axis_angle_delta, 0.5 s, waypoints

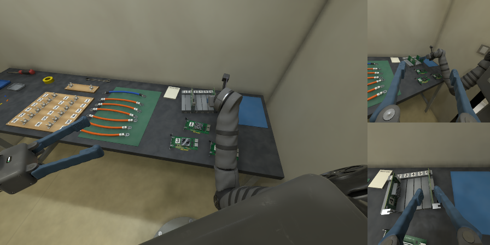R 578 -361 77, 73 -28 -63, -32 -95 5, 31. L 372 129 268, 33 -94 -7, -93 -33 17, 124. Camera 93 -25 572, 61 -21 -77, -33 -94 0

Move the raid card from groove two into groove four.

right position: -1.2 4.2 5.2; rotation: 0.14 0.99 0.00 0.2
left position: 0.0 0.0 0.0
